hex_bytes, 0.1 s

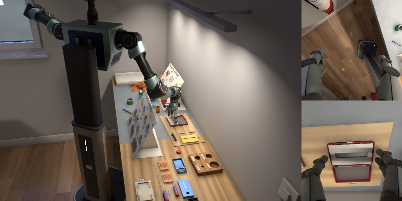R 179 1023 1560, -1 100 -1, -22 0 97, 118, tips 0 -68 145, 12 66 146, -12 66 146. L -571 687 1895, 0 100 0, 93 0 -36, 126, tips 0 75 145, 12 -74 147, -12 -74 147. Base. Camera 1061, 1 49 87, 100 -1 0

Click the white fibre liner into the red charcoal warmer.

80080080080080080012880080C801800800800800800800800800800800800800000800800800800800800800800800800800800
